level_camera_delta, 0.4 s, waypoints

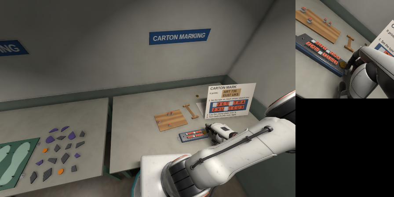R 480 796 326, 0 100 3, -18 -3 98, 29, tips 23 32 155, 23 103 157, 9 62 105, -14 57 94, -30 55 84. Base. Camera 826, 0 74 67, 100 0 0

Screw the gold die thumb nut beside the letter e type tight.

R482487489499500500497t500500500i501495499m500500499r500501499l500500500 B500500500
